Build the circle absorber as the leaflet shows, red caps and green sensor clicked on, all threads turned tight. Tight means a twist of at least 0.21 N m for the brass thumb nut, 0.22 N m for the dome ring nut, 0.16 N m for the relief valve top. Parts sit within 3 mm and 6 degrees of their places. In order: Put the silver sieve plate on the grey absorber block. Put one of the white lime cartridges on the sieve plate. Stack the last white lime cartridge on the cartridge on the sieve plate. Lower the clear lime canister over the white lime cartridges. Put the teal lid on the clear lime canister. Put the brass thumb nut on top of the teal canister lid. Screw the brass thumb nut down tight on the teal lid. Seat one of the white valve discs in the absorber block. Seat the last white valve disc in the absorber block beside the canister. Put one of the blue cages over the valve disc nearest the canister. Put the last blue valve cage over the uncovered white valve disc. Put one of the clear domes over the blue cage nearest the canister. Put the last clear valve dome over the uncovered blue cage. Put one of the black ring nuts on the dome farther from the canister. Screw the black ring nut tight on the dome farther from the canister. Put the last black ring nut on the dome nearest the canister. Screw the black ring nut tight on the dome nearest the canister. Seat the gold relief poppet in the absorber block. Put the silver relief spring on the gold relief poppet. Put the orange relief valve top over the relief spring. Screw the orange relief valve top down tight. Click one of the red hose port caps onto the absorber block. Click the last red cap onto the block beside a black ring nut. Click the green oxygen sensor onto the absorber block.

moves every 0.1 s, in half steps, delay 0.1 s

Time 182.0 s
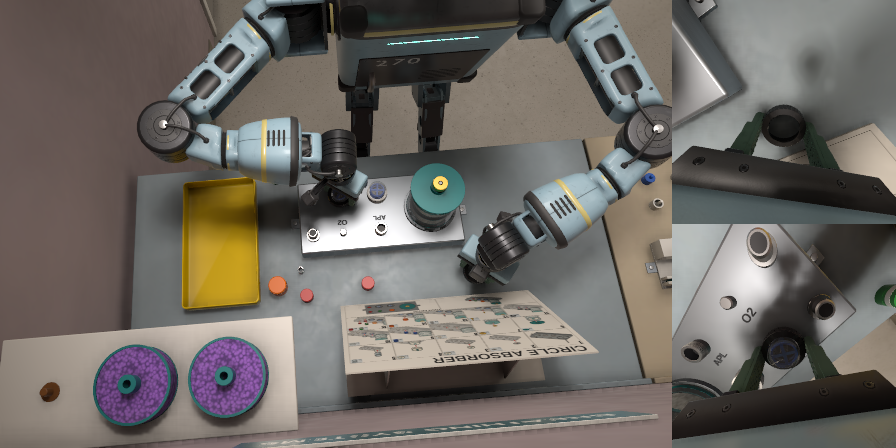C572 R494771349501600500420501561054e418704355 L570784308501600500581500442055e630702349

R501500499500594500511
R501500499500518500500
R500500500500436500500
R500500500500400500500e504486496
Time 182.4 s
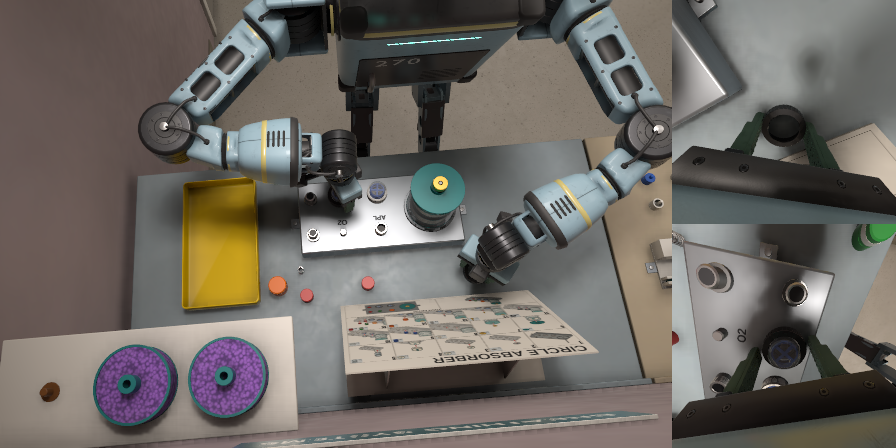C572 R494771349501600500446501584065e418705355 L570784308501600500581500442055e630703349

R500500500500392500500
R500500500499392501500
R499500501500392500500e504488498
R500500500501392501500
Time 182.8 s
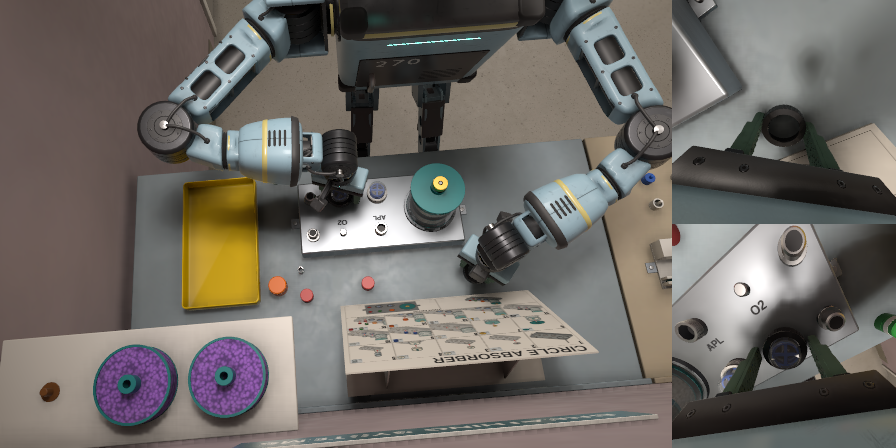C572 R494771349501600500402501519065e418703354 L570784308501600500581500442055e630703349

R500500500500394500500
R500500500500394500500e501490499
R500500500500392500500
R500500500500392500500
